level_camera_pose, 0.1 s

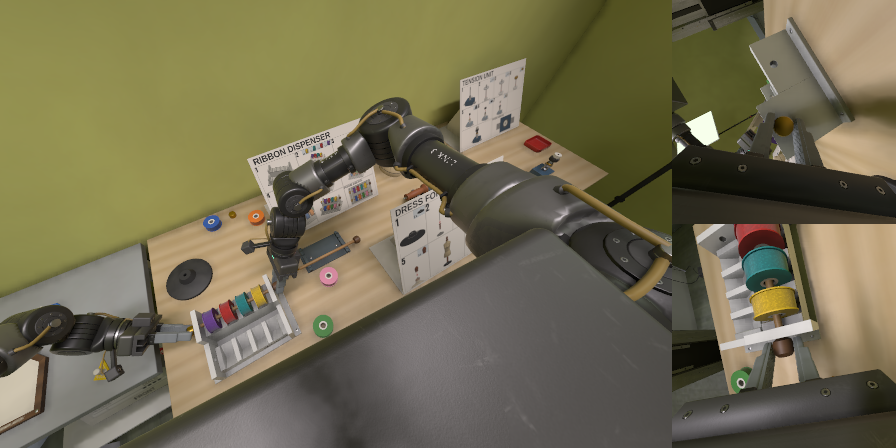R -162 644 233, -23 89 -40, -48 26 84, 26. L -373 650 110, 93 35 8, -33 74 58, 25. Base. Camera 738, 0 83 56, 100 0 0
R459661308477589460452526584026 L407662278593535508467574558025 B500500500

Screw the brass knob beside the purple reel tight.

R459661308477589460453526584012 L407662277593537508466572560012
